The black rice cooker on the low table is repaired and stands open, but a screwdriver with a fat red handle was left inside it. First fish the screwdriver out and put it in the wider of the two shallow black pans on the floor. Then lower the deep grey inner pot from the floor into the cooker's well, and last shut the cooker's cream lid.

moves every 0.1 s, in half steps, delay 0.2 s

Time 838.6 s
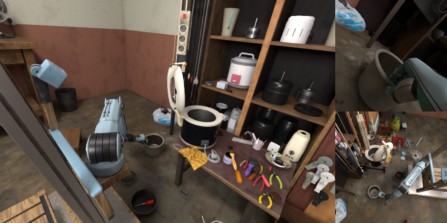C527 R461740549538590521577456546000t516541623i519555625m505551625r487553621l473558609e419616490

R500466500
R500444500m496488493
R503426501
R513402501498496501500
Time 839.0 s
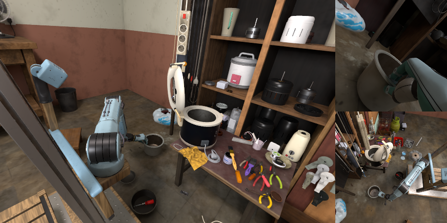C527 R461738549538590521578456546000t518541624i521555625m508551625r487552621l473557609e419614490

R527388501497490502500t501535481l501499500e513388487
R545378499493480504500e528372481
R558378492492472506500e541368475
R562382485490466507500t500535480m497487492l499499500
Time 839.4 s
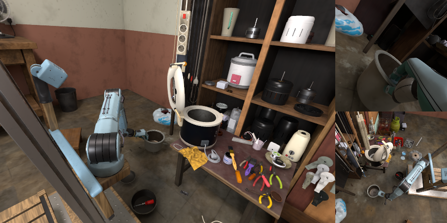C527 R463724549537591522577458548000t518541624i521555625m508550625r488552621l473557609e420600489

R560390479490466507500
R553404474493466504500
R544420475495472503500t501534481m500489494l501498499
R527448482497480502500
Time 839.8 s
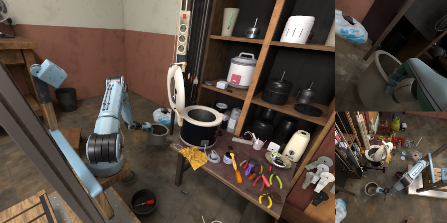C527 R473703547528593523568464564000t517541624i520555626m505550625r487552621l473556609e431574483

hold
R504488495t500534481i499477488m499488493r501495498l501500500
hold
hold
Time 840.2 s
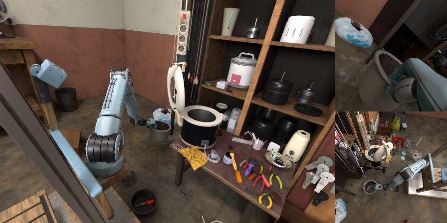C527 R477696545524594523561467572000t517541624i520555626m506550625r487552621l474555608e436567480

Rm503492495
R504486495501496497500
R514466486499486498500
R523444470500476500500t499534481m502490494l499500500
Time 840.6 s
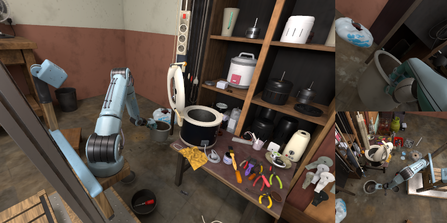C527 R477695544524594523561467572000t517541624i522555626m502550625r488552622l475556609e437567480

R530428455498466501500
R531418438499458503500
R531412424501452502500t498534481m500489493
R525412408504448502500
